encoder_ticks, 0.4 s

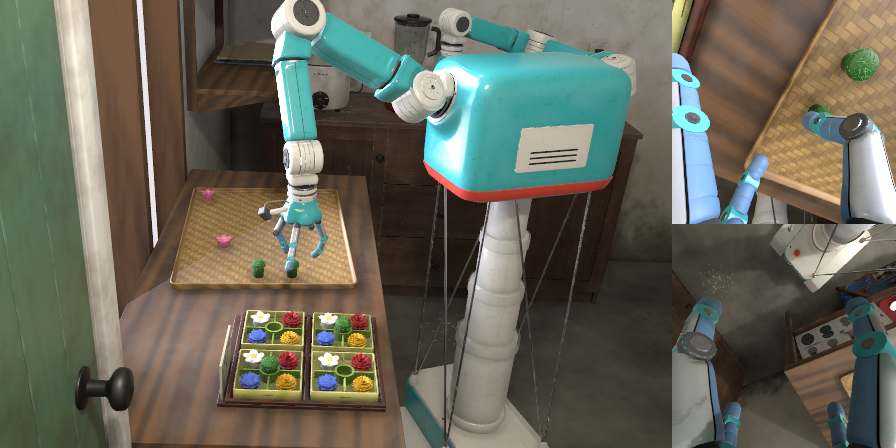R joints 91 19 -57 98 92 -105 7, 353 21 280, 0 0 -100, 0 100 0, 126, tips 0 -73 123, 72 0 123, 0 72 123, -72 0 123. L joints -37 129 -85 127 -98 -33 59, -84 576 93, 1 0 -100, 52 86 0, 47, tips 0 30 123, 92 0 112, 0 -30 123, -96 0 108. Torso joints 471. Base. Camera -1352 978 792, 84 -32 -43, -33 -94 5
3079,2266,1396,3165,3100,849,2125,126,0,-73,123,72,0,123,0,72,123,-72,0,123,1624,3520,1086,3487,936,1672,2724,47,0,30,123,92,0,112,0,-30,123,-96,0,108,471,0,0,2048

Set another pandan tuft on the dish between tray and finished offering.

3078,2266,1396,3165,3100,849,2125,126,0,-73,123,72,0,123,0,72,123,-72,0,123,1648,3569,1156,3509,930,1738,2773,47,0,30,123,95,0,109,0,-31,123,-96,0,108,471,0,0,2048
